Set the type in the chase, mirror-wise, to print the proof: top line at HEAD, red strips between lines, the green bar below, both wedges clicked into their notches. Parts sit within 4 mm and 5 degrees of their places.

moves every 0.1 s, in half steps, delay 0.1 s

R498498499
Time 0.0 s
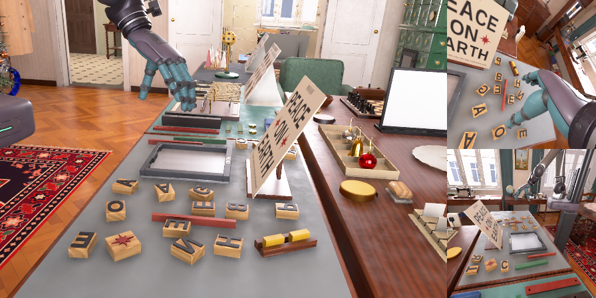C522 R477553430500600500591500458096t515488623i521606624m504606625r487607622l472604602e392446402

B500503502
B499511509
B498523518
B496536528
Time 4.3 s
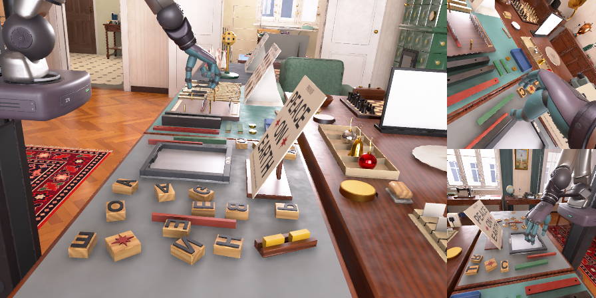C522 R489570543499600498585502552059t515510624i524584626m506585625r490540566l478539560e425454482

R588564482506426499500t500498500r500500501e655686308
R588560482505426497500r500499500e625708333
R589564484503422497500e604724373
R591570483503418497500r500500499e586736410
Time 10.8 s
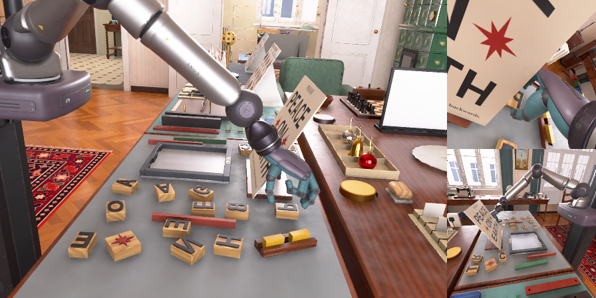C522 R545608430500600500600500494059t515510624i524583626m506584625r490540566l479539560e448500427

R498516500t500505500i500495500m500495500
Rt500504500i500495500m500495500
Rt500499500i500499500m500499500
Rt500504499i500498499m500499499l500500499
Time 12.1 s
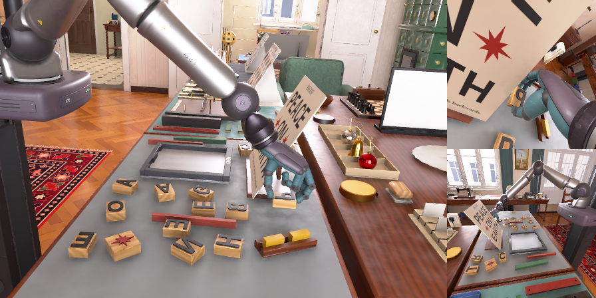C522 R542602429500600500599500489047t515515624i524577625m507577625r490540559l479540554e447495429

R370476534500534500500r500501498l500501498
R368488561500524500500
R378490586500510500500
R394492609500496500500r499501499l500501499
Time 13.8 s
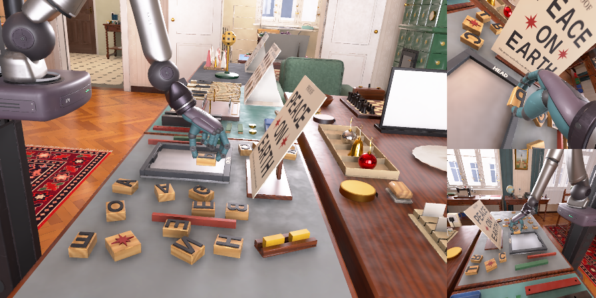C522 R497601475500600500600500494047t515515624i524577625m507577625r490543556l478542551e443467491

hold
hold
R499500496
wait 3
R498504500498502500500
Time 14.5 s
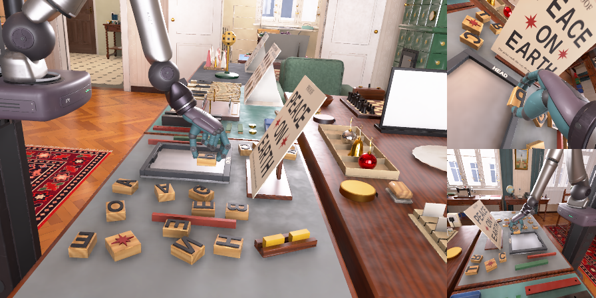C522 R497601474500600500600500494047t515515624i524577625m507577625r490543556l478542551e443467491

R496510501
R497522503
R498530500
R498534499
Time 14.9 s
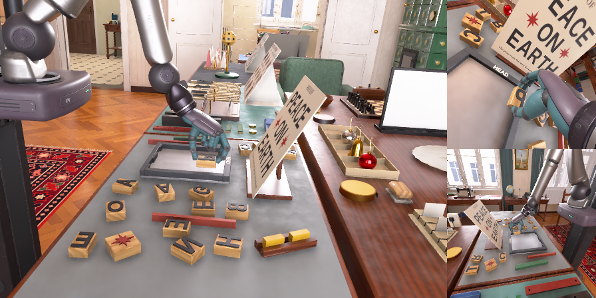C522 R497603475500600499600500493047t515515624i524577625m507577625r490543556l478542551e444468493

R498532499
R497522497
R497514497t502509499i499496500m499496500
Rt500503500i500499500m500499500
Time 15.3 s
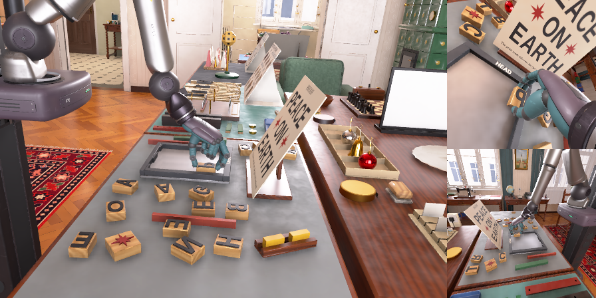C522 R497608475500600499600500493047t515515624i524577625m507577625r490543556l478542551e448473494

R497504497t500499500i500501500m500501500
Rt499497500i500503500m500503500
Rt500496500i500504500m500504500
hold
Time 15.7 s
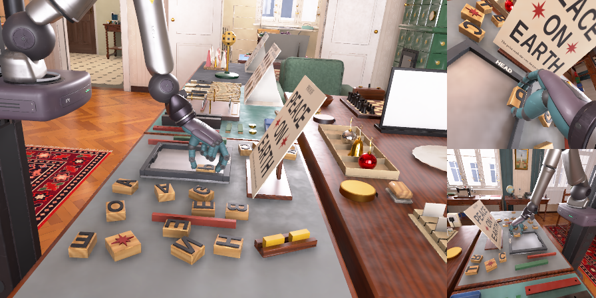C522 R497609474500600499600500493052t515513625i524579625m507580625r490543556l478542551e449474494

Rt500498500i500502500r500499502l500499501
Rr500498506l501498505
Rr500499504l500499504
R500486498r500497504l501498504
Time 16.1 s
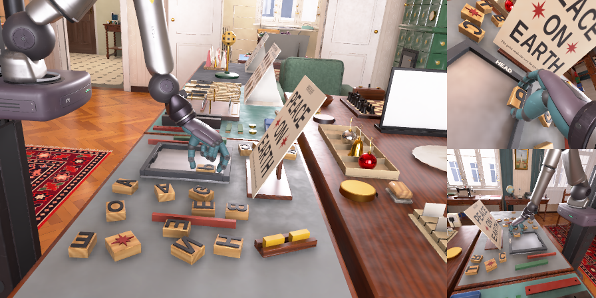C522 R497609474500600499600500493056t515511625i524582625m507582625r490541559l478540554e449474494

R500462498r500498504l501498503
R500440490500514500500t500499500i500502500m500502500l501499503
R497432476500540500500
R497444462500566500500r500500502l500500501
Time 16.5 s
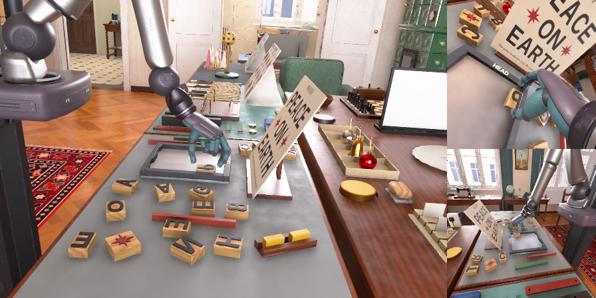C522 R497603474500600499600500490058t515510625i524583625m507583625r490539564l479538558e446470493

R497466453500584500500l500500501
R500484449500594500500r500501501l500500501
R500494447500600500500r500501501
R501496444500602498500
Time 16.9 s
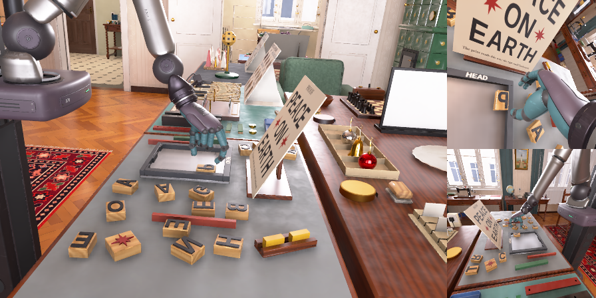C522 R497598466499600500586501449059t515510625i524584625m507584625r490540565l479539559e440468505

R501496444500602498500
R502496446498602499500e508606615
R502496446498602499500e517610592
R502496446498602499500e529610563
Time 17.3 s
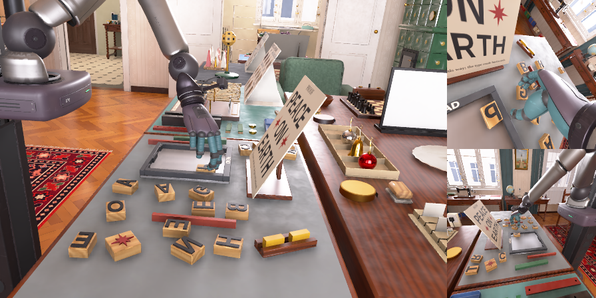C522 R497598458499600501545501411059t515510625i524584625m507584625r490540566l479539559e440481525

R501498444498602499500e541604534
R501498444500602500500e551596507
R499500443500602500500
R499498443500600500500
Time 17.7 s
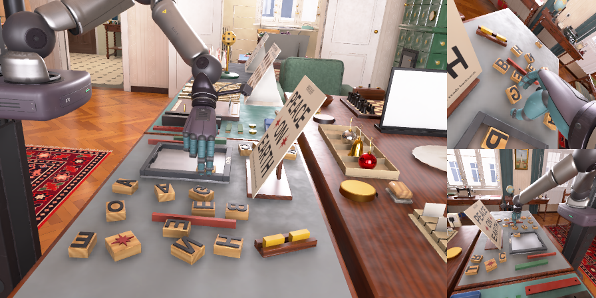C522 R498597449500600500491500400059t515510625i524584625m507584625r490540566l479539559e445497532

R499500443500600500500
R499500443500600500500
R497500443500602502500
R497498443500602502500
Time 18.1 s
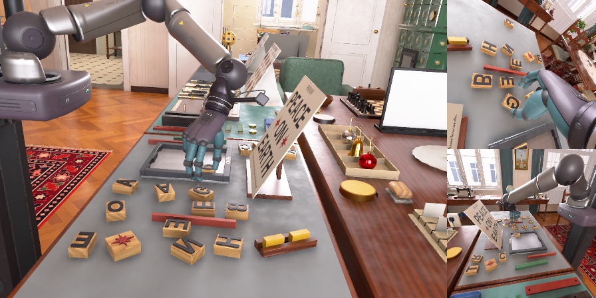C522 R498597440500600500440500420059t515510625i524584625m507584625r490540566l479539559e456508525

R497498443500602500500
R497500443500600500500
R497504443502598500500
R497516451502584500500
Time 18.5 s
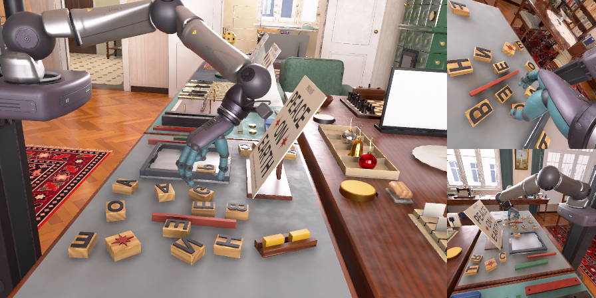C522 R498597432500600499407500464059t515510625i524584625m507584625r490540566l479539559e466514508

R498536466502558500500e526542416
R498542482502532500500
R498532492
hold
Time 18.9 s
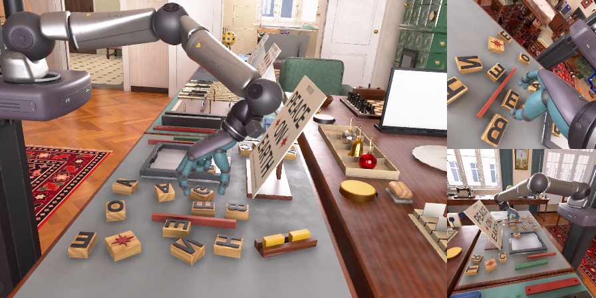C522 R498602427500600500400500496059t515510625i524584625m507584625r490540566l479539559e471520493

hold
hold
hold
R498514500
R498526500
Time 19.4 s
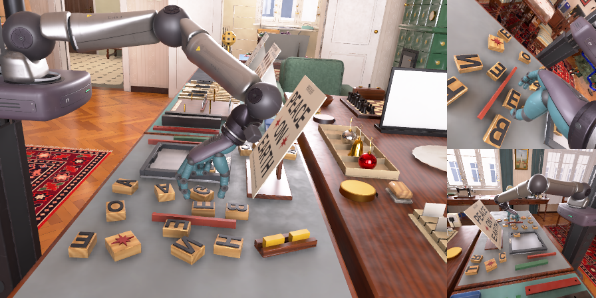C522 R498604426500600500400500497059t515510625i524584625m507584625r490540566l479539559e471521492

R500538500
R500538498t500504500i500495500m500495500
R500530498
Rt500504500i500495500m500495500
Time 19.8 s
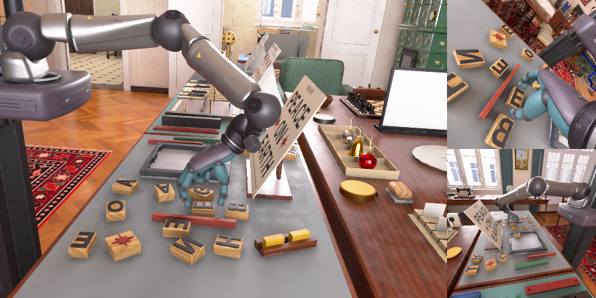C522 R498609426500600501400500497055t515512625i524581625m507581626r490540566l479539559e471524491

Rt500504500i500495500m500495500
Rt500504500
R498500500t500501500i500499500m500499500
Rt500506499i499498500m500498499r500500499
Rt500510498i499496499m500496498r500500497l501501498
Rt500512498i499495499m500495498
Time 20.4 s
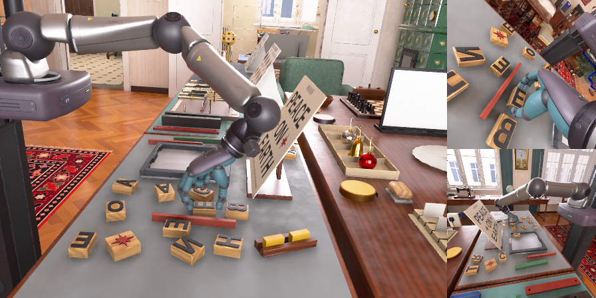C522 R498611426500600501400500497048t515514624i524577626m507577625r490540565l479539559e472525491

R498488499t501512499i500493499m500493499r500500497l501501497
R498466499r500500497
R499440513r500500497l500500498
R496420536m499494499r500500497l500500498
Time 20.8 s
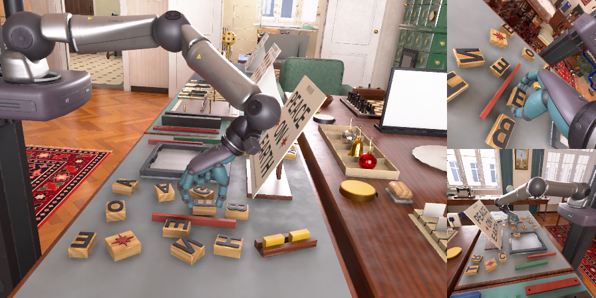C522 R498608426500600501400500497047t515515624i524576625m507576625r490540562l479540556e472524491

R496424571500502500500
R496448606500504500500i499495499r500501497l500501498e476462582
R496474632500506502500
R495492645500506502500
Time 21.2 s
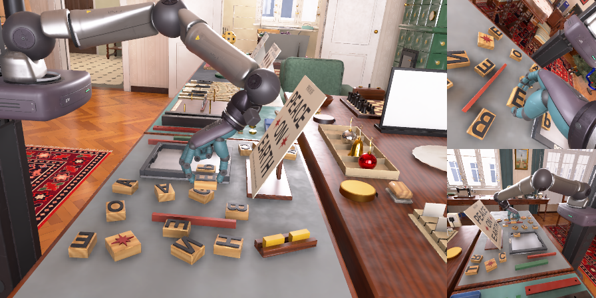C522 R498598438500600500400500498047t515515624i524576625m506576625r490541558l479540553e469516499

R494498649500508502500r499501498l500501498
R492498650
R494498649502506500500e459488581
R495500647502506500500r500502499
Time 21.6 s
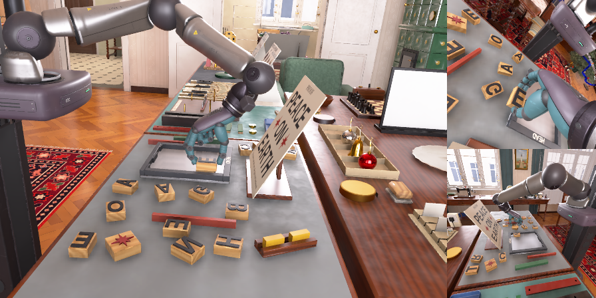C522 R497597458500600500400500501047t515515624i523576625m506576625r490542556l478542551e463513514

R494506625502506500500
R495520592
R496524554
R498520525
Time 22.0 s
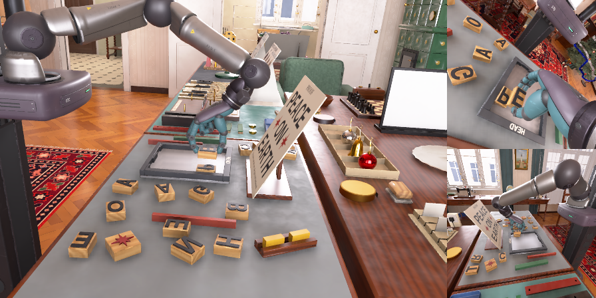C522 R497599481500600501400500504047t515515624i523576625m506576625r490543556l478542551e457512525

R498510509502502500500
hold
R498500499t500512499
hold
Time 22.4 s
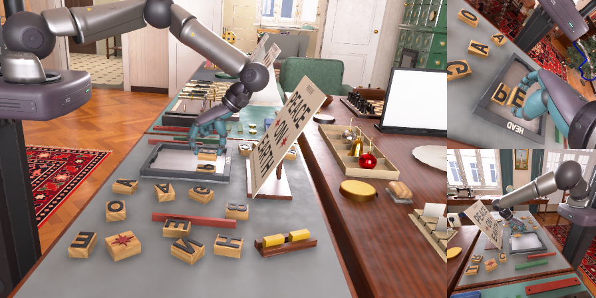C522 R497601483500600501400500505047t515515624i523576625m506576625r490543556l478542551e457513526

hold
R500502498502498500500
R500508498504498499500
R500520498
R499530496
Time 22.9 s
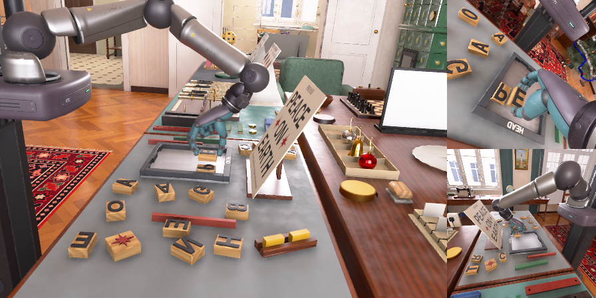C522 R497602483500600502400500504047t515515625i523576625m506576625r490543556l478542551e457513525

R497534497
R497530497
R497522495
R499512494t499509499i500496500m500496499
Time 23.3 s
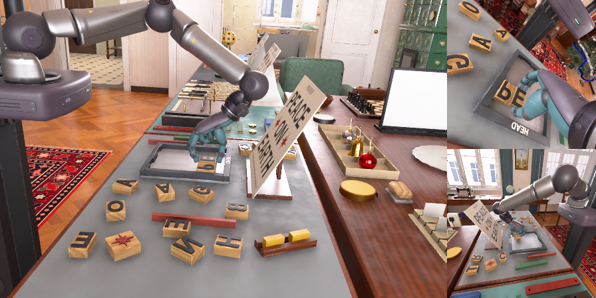C522 R497607483500600503400500504047t515515625i523576625m506576625r490543556l478542551e458515524

R499508494t500503500i500499500m500499500
Rt500499500i500501500m500501500
Rt501497500i500503500m500503500
Rt500495500i500505500m500505500
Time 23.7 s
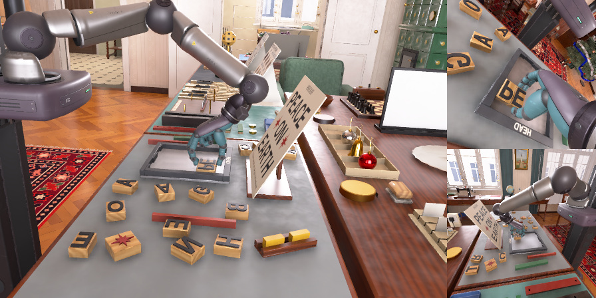C522 R497608482500600503400500504050t515513625i523578625m506578626r490543556l478542551e459516524

Rt500496500
Rt500499500i500502500m500503500r500498504l500499503
hold
Rr500498507l501498506
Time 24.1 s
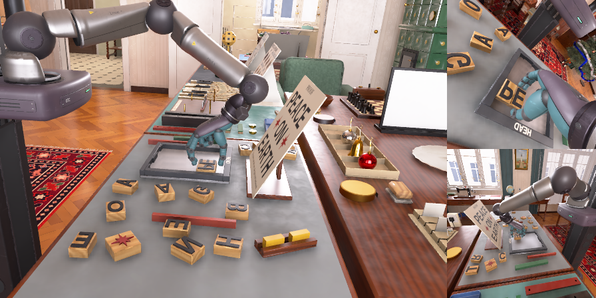C522 R497609482500600503400500504057t515510625i523582625m506582626r490542558l478541553e459516524

R497486497i500501500r500500504
R497462497r500500504l500500503
R494440475t500499500i500502500m500501500l500500502e494472499
R489432437r500500502
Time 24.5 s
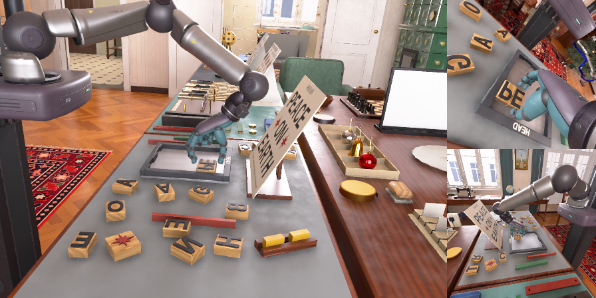C522 R497606482500600503400500504057t515510625i524583625m506583626r490541564l478540558e459515524

R483444393
R478466361500502500500r500499501l501500501
R476484343498504500500r500499501e538502425
R475496338l500500501e541516419
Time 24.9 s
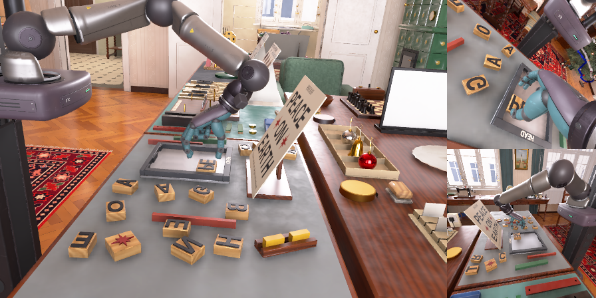C522 R495598466500600503400500504059t515510625i524584625m506583626r490541565l479539559e460511519

R474498334496504501500e539520413
R474498334e539522403
R474498334e535522395
R474500334498504499500e531524388
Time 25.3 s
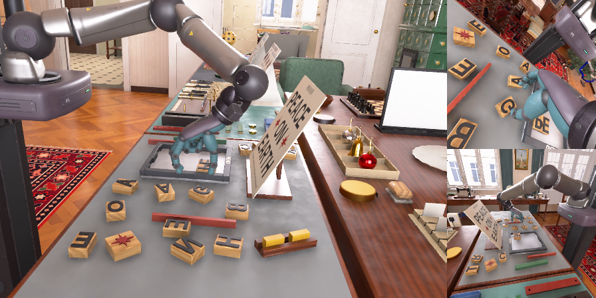C522 R491597440500600502400500506059t515510625i524584625m506583626r490540566l478539560e466513506

R472502336e526526383
R473504338498504500500e519528379
R477516364e512534394
R482536406498502500500
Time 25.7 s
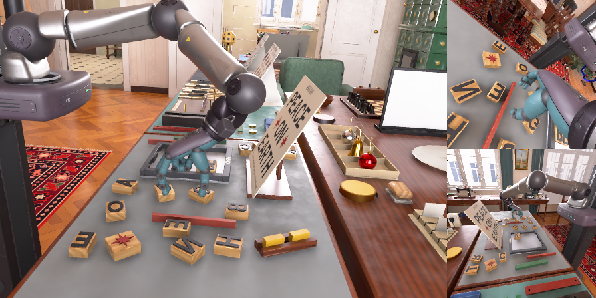C522 R487598414500600501400500508059t515510625i524584625m506583626r490540566l478539560e471517487

R491542451
hold
R497514495
hold
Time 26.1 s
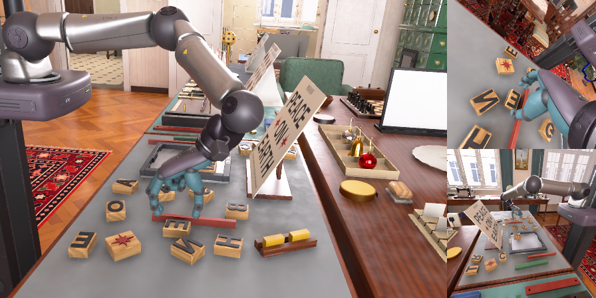C522 R486603405500600501400500509059t515510625i524584625m506583626r490540566l478539560e472522477

hold
hold
R500512502
R501526504
R501538504
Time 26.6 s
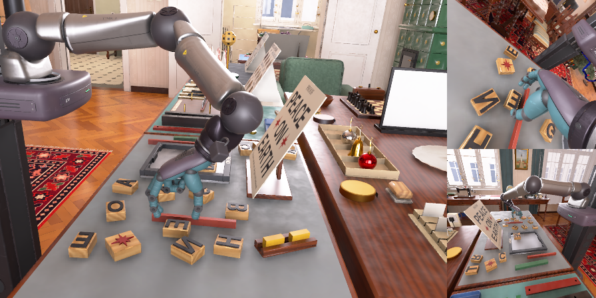C522 R486604405500600500400500509059t515510625i524584625m506583626r490540566l478539560e472522477

R499538504t500505500i500495500m500495500
R499528502t500509500
R498516500t500504500i500495500m500495500
Rt500504500i500495500m500495500
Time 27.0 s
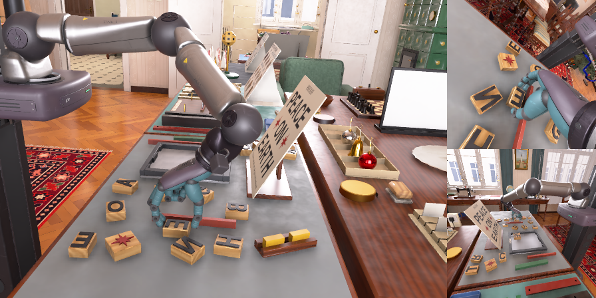C522 R486610406500600501400500509051t515514625i524580625m506580626r490540566l478539560e472526477

Rt500502499i500499500m500498499
Rt500507499i500498500m500498499r500500499l501500498
Rt501512499i500497500m500496499r500500497
Rt501512498i500496499l501500497
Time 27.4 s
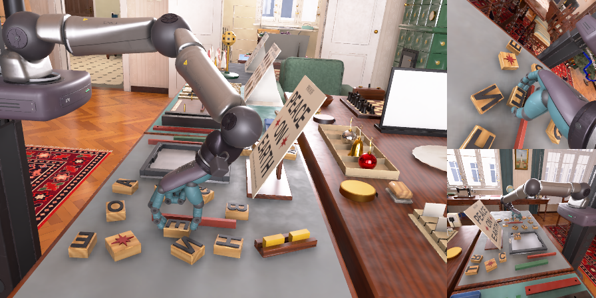C522 R486611406500600500400500509048t515515624i524578625m506578625r490540566l479539559e472526476

Rt501512498i499494499m500493499r500500497
R498488500i499493499r500500497l500500498
R498464500r500500497l500500498
R498440511500490500500r500500497l500500498
